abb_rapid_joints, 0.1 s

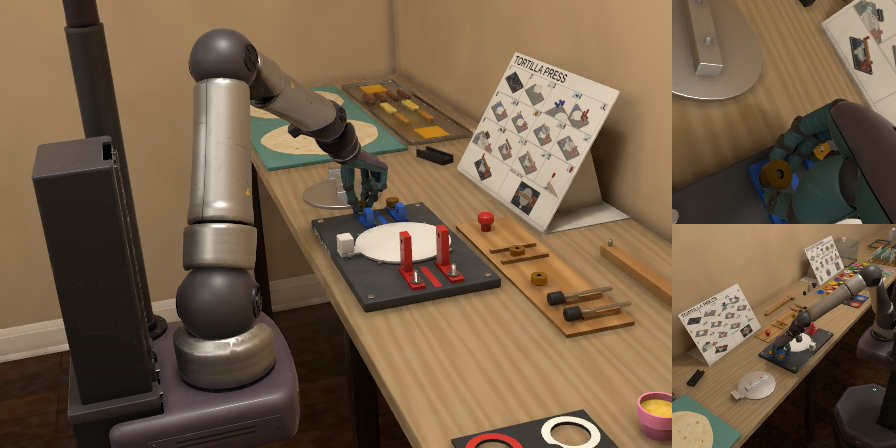R joints -69 32 -17 89 -7 25 26, 407 485 50, -1 0 -100, 81 59 -1, 19, tips 14 30 124, 23 64 125, 6 63 124, -9 40 64, -21 39 57. Torso joints 581. Base. Camera -16 -1067 682, 21 90 -39, 96 -26 -7
MoveAbsJ [-69.2,32.3,-17.5,89.0,-6.7,25.4,26.2], vmax, fine, tool0;
g_MoveTo 18.8;
Set_thumb [14.2,29.6,123.9];
Set_index [23.3,64.2,124.8];
Set_middle [5.8,62.6,124.4];
Set_ring [-9.5,39.9,63.8];
Set_little [-20.8,39.5,57.4];
Set_torso [580.6];
Set_base [0.0,0.0,0.0];

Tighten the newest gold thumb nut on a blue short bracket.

MoveAbsJ [-85.6,39.7,-36.1,82.8,-8.9,39.5,57.6], vmax, fine, tool0;
g_MoveTo 3.6;
Set_thumb [18.2,57.6,112.9];
Set_index [21.4,51.2,120.8];
Set_middle [5.3,53.0,119.5];
Set_ring [-9.5,39.9,61.5];
Set_little [-20.9,39.4,55.1];
Set_base [0.1,0.1,0.0];
